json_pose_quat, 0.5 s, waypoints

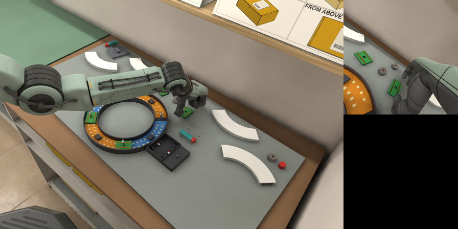R 544 -592 800, 0 0 -100, 87 -49 0, 34, tips 21 20 134, 21 93 135, 8 52 89, -13 48 80. Base. Camera -176 -660 1510, 68 12 -72, 22 -97 5
{"arm": {"position": [0.544, -0.592, 0.800], "rotation": [0.000, 0.864, 0.503, 0.001], "gripper": 0.034, "thumb": [0.021, 0.020, 0.134], "index": [0.021, 0.093, 0.135], "middle": [0.008, 0.052, 0.089], "ring": [-0.013, 0.048, 0.080]}, "base": [0.000, 0.000, 0.000]}

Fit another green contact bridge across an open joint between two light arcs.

{"arm": {"position": [0.543, -0.590, 0.772], "rotation": [0.000, 0.865, 0.503, 0.001]}}
